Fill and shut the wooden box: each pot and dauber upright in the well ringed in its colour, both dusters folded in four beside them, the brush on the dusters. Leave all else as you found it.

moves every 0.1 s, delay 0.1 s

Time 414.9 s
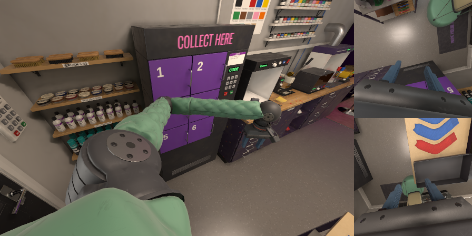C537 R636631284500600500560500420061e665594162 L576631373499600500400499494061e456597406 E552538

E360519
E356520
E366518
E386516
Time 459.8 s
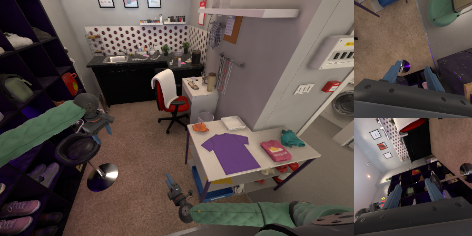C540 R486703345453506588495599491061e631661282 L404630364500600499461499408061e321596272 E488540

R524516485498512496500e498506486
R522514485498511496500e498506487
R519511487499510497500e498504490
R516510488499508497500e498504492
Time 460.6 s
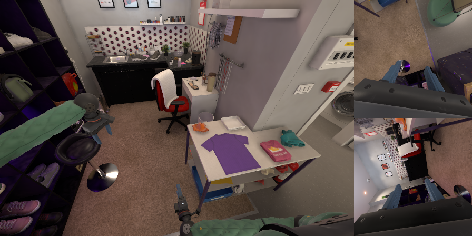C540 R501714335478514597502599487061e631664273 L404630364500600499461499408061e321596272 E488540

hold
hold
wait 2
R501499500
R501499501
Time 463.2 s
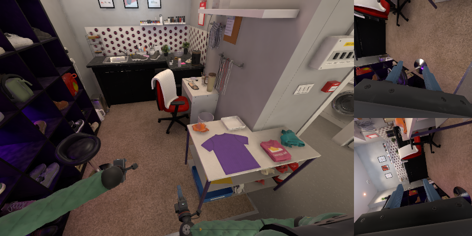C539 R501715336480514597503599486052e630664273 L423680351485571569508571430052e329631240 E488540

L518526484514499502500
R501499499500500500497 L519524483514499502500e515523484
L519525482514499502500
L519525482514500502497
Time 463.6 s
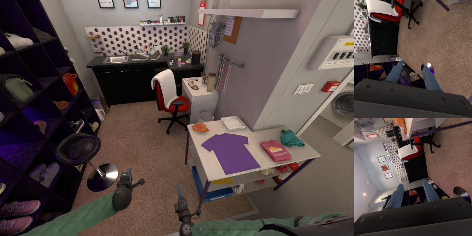C539 R501715336480514597503599486049e630664274 L430691344483555582507584446052e336641232 E488540

L521526480514500502500
L521524479514499501496
L522524478514499501500
R500499499500500500497 L522524478514499502500e523522487
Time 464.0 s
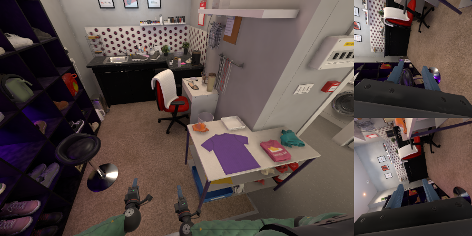C539 R501715336480514597503599486049e630664274 L439703336481536591506593464048e345652223 E488540

L522525477514499502500e524522489
L522523478514499502500e525521490
R501499500 L518518481511500501497
L512511486507500501500
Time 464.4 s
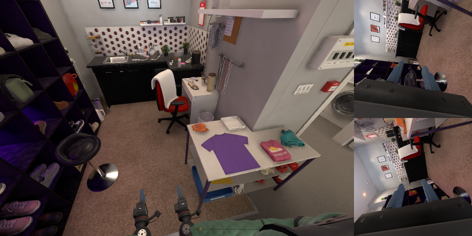C539 R501715336480514597503599486046e630664274 L448713327479517596504599484045e355660219 E488540

L506506493
L502501498
hold
hold
hold
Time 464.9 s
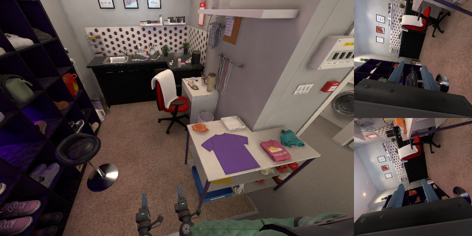C539 R501715336480514597503599486046e630664274 L450715325479514597503599486045e357662218 E488540

hold
L499499499
L499500500
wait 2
L500498499
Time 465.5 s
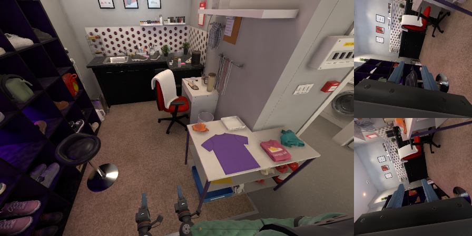C539 R501715336480514597503599486046e630664274 L449715325479514597503599486045e357662218 E488540

hold
R500500499 L500500499
R500502499e499504502 L500502499e501504502
R500505499e499507502 L500505499e500508502
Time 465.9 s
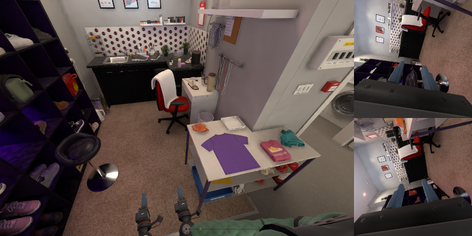C539 R501715336480514597503599486046e630664274 L449715325479514597503599486045e357662218 E488540

R500508499e500511501 L500508499e500511502
R501511499e499513500 L500511500e501513501
R501515499e499516501 L500515499e501517501
R500518499e499519501 L501518499e501520501
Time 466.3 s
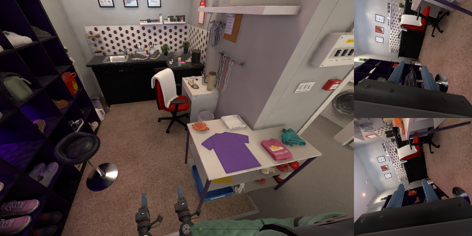C539 R501715336480514597503599486046e630664274 L449715325479514597503599486045e357662218 E488540

R500520499e499521501 L501520499e501521502
R500523499e498522500 L500523499e502522501
R500524500e498522500 L500524499e502522501
R500522500e498522500 L500522499e502522501
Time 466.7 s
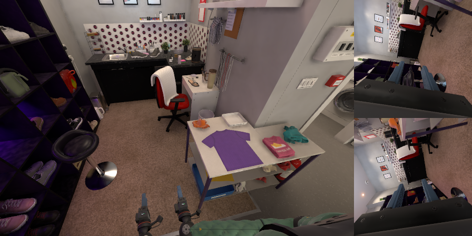C539 R501716336480514597503599486046e629665274 L449716325479514597503599486045e357662218 E488540

R501519499e499521501 L500519500e501522501
R501519499e499520501 L500519500e501521501
R500520499e499521501 L501520499e501521502
R500520499e499522501 L501520499e501522502
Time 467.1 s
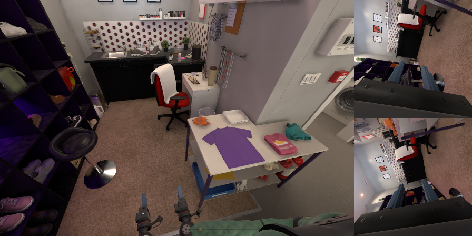C539 R501717336480514597503599486046e629665274 L449717325479514597503599486045e357662218 E488540

R500519499e499521501 L500519499e501521501
R500519500e499521501 L500519499e501521501
R500517500e499520501 L500517499e500520501
R501520499e499521500 L500520499e501521501
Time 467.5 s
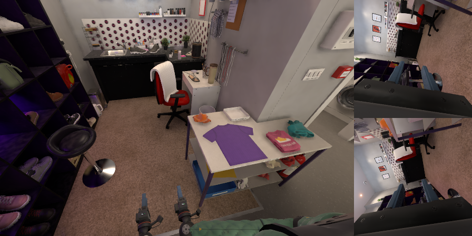C539 R501716336480514597503599486046e629665274 L449716325479514597503599486045e357662218 E488540

R501520499e499521500 L500520499e501521501
R500518499e499520501 L501518500e500520502
R500519499e499521501 L500519500e501521502
R500519500e499521501 L500519499e501521501
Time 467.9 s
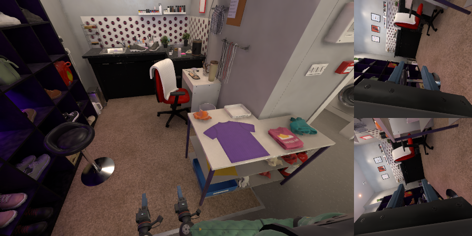C539 R501716336480514597503599486046e629665274 L449717325479514597503599486045e357662218 E488540

R500519500e499521501 L500519499e501521501
R500518499e499520501 L500517499e501520501
R500520499e499521500 L500520499e501521501
R500520499e499522501 L500521499e501522501
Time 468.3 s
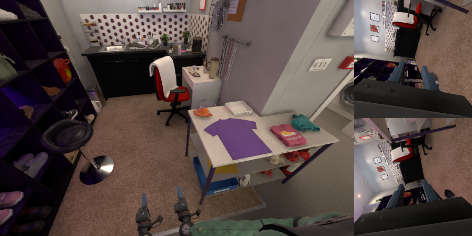C539 R501717336480514597503599486046e629665274 L449717325479514597503599486045e357662218 E488540

R501518499e500521501 L501518500e501521501
R501520500e499521501 L500520500e501522501
R500519500e499521501 L500519499e501521501
R500520499e499521501 L500520499e501521501
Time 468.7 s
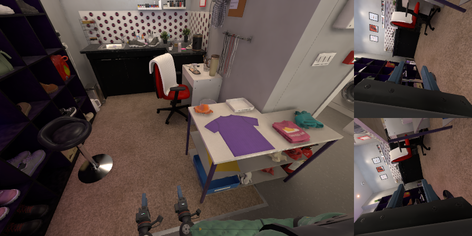C539 R501716336480514597503599486046e629665274 L449716325479514597503599486045e357662218 E488540

R500519499e499520500 L500518499e501520501
R500519500e499520500 L500519499e501520501
R500518499e499520501 L500518500e501520502
R500518499e500520501 L501518500e501521502
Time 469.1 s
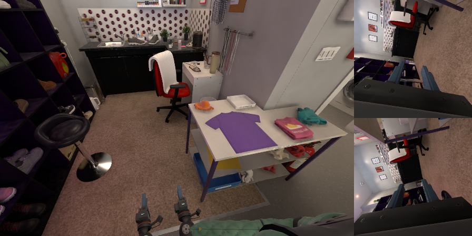C539 R501716336480514597503599486046e629665274 L449716325479514597503599486045e357662218 E488540

R501520500e499521500 L500520499e501521501
R501520500e499521500 L500520499e501521501
R500518499e499521501 L500518500e500521501
R500520499e499521501 L500520500e501522501
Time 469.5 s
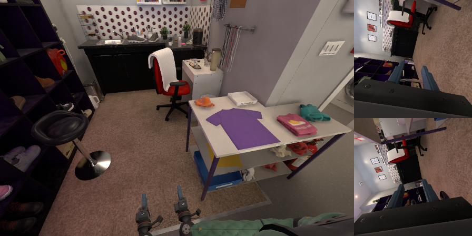C539 R501716336480514597503599486046e629665274 L449716325479514597503599486045e357662218 E488540

R500520499e499521501 L500520499e501522501
R500519500e499521500 L501518499e501521501
R500519500e499521500 L500519500e501521501
R500520499e499521501 L500521500e501522501
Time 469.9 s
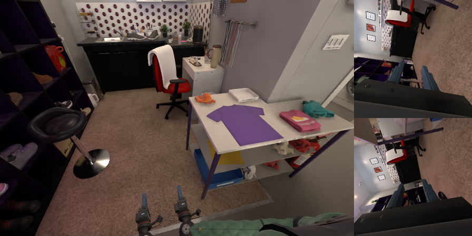C539 R501716336480514597503599486046e629665274 L449716325479514597503599486045e357662218 E488540

R500518499e500520501 L500518499e500520501
R501516500e500520501 L500516499e499520501
R500513500e501519501 L500512500e499519501
R500509500e500514501 L500509500e500514501
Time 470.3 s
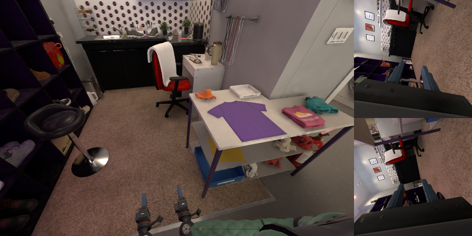C539 R501715336480514597503599486046e629664274 L449715325479515597503599486045e357662218 E488540

R500505499e500507501 L500506499e500508501
R501503499 L500503499
hold
hold
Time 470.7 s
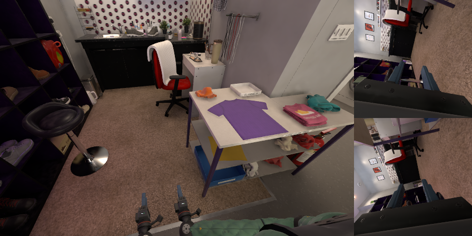C539 R501715336480514597503599486046e630664275 L449715325479514597503599486045e357662219 E488540

hold
hold
B500498500
B501492500
B501484500
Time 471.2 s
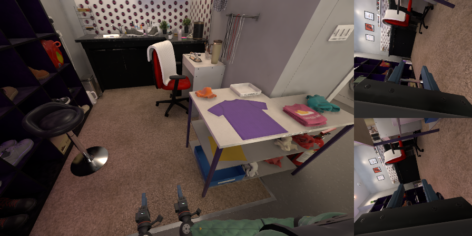C539 R501715336480514597503599486046e630664275 L450715326479514597503599486045e357662219 E488540

B501476500
B501469500
B502462500
B502455500
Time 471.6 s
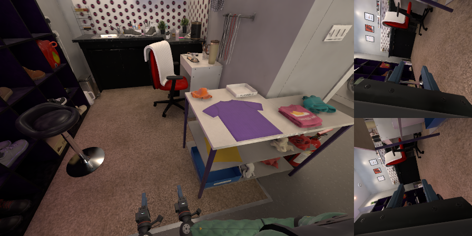C539 R501715336480514597503599486046e630664275 L450715326479514597503599486045e357662219 E488540

B502450500
B502444500
B503438500
B503435500
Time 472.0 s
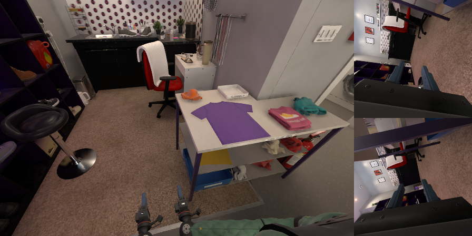C539 R501715336480514597503599486046e630664275 L450715326479514597503599486045e357662219 E488540

B503433500
B503432500
B503429500
B503429500
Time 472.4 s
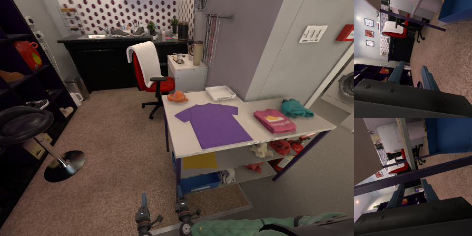C539 R501715336480514597503599486046e630664275 L450715325479514597503599486045e357662219 E488540

B503431500
B503431500
B503435500
B503438500
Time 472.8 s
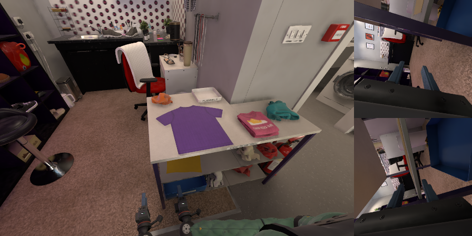C539 R501715336480514597503599486046e629664275 L449715325479514597503599486045e356662219 E488540

B503442500
B502447500
B502453500
L499499499501500500500 B502459500
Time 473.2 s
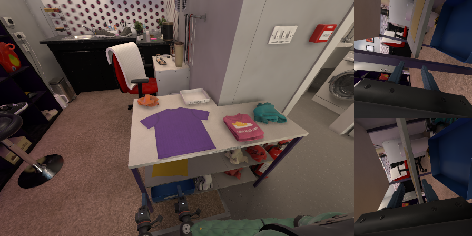C539 R500715336480514597503599486046e629664274 L449715325479514597503599486045e356662218 E488540

B502466500
L500499500 B501474500
B501481500
B500489500
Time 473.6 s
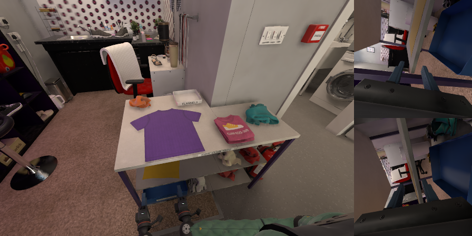C539 R500715336480514597503599486046e629664274 L449715325479514597503599487045e356662218 E488540

hold
hold
hold
R500499500
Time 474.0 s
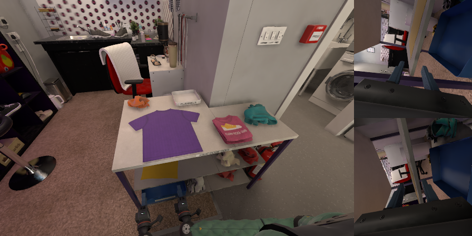C539 R501715336480514597503599486046e630664275 L449715325479514597503599487045e357662219 E488540

hold
hold
E503506
E516525
E533551
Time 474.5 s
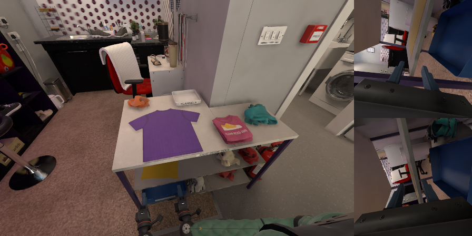C540 R502714336480514597503599486046e630664274 L450714326480514597503599487045e357661220 E489541

E545568
E543565
hold
hold
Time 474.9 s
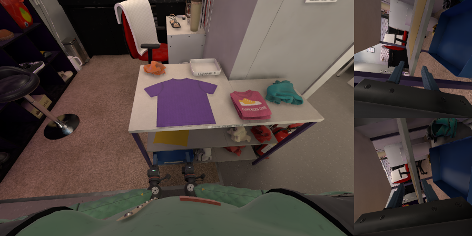C555 R519710338497514599501599486046e635659255 L467710336496514599500599486045e357657247 E498555

hold
hold
hold
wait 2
R499502502 L499503503
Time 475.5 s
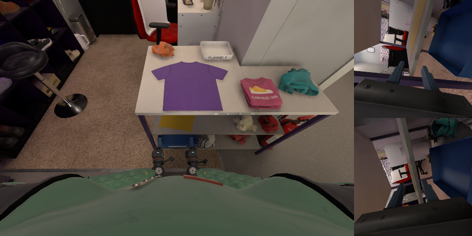C557 R522709338500514599500599486046e636659252 L470709338499514599500599486045e357656252 E500558

R498506505500500500497 L499507506500500500497
R497508507 L499510510
R496509509 L499510512
R497507510 L499506514
